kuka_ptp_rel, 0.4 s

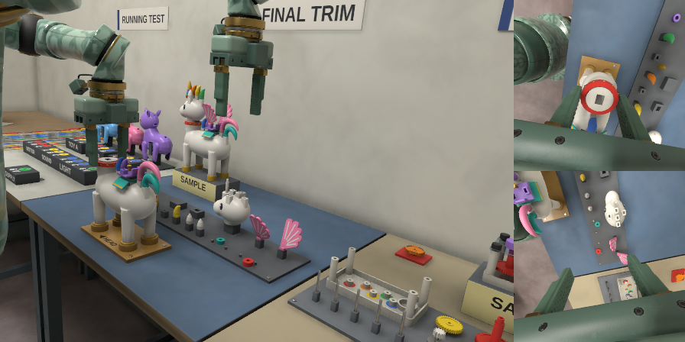R joints 119 38 -107 99 -105 102 -60, 490 -186 281, 0 0 -100, 100 -7 0, 76. L joints 91 23 -94 116 115 -106 33, 373 52 155, 1 2 -100, 100 -6 1, 50. Torso joints 339. Base. Camera -50 -652 355, 77 59 -25, 62 -78 8

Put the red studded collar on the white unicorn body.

R: PTP_REL {A1 -9.52, A2 -6.74, A3 -0.77, A4 -8.54, A5 -2.50, A6 -7.50, A7 2.20}
L: PTP_REL {A1 0.66, A2 0.39, A3 0.18, A4 0.27, A5 0.77, A6 -0.20, A7 -0.08}
L: GRIP(68.3)
